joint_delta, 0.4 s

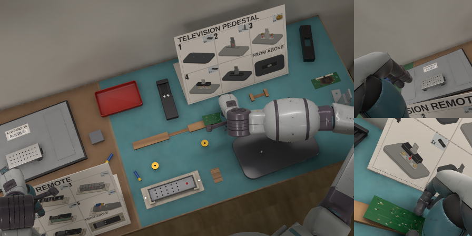R joints 136 76 -104 128 51 -83 91, 660 -388 12, 0 0 -100, 83 -56 1, 16, tips 24 32 133, 26 83 135, 9 54 86. L joints 112 47 -27 106 61 -115 33, 741 330 336, 0 0 -100, -100 0 0, 119, tips 21 14 152, 30 -130 154, 6 -130 154. Torso joints 257. Base. Camera 156 164 1757, 32 -21 -92, -61 -79 -3

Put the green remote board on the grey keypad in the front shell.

R538500491501526488489499t501501499i500498500m500501498 L501499500499500499500500 B500500500
